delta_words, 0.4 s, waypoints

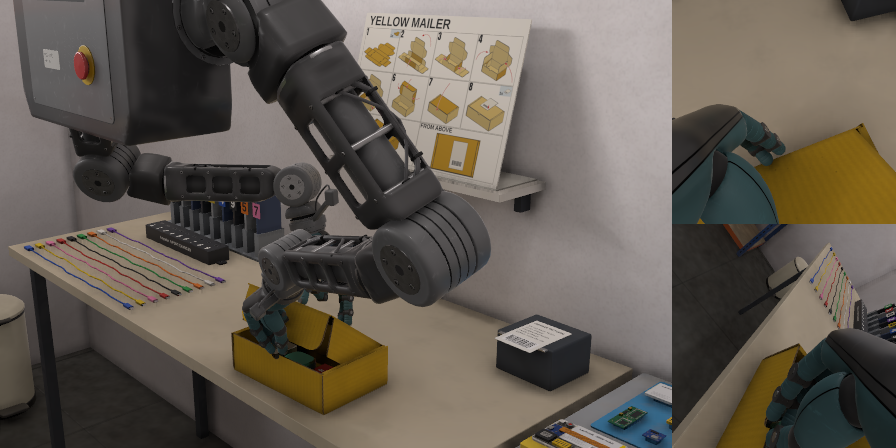R -103 587 1271, 25 93 25, -69 -1 72, 4, tips 15 38 125, 24 57 125, 7 57 126, -10 40 66. L -27 560 1360, -15 77 -62, -59 -58 -56, 96, tips 15 10 122, 24 -106 124, 6 -104 125, -10 -40 66. Base. Camera 1440, 0 29 96, 100 1 0

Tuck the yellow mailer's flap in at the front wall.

R near 2 tipaway 0 close 1t500500500i500500499m500499500r500500499 L left 10 down 14 near 8 tipaway 5 tipright 5t501497501i500500500m496488499r500500499 B500500500
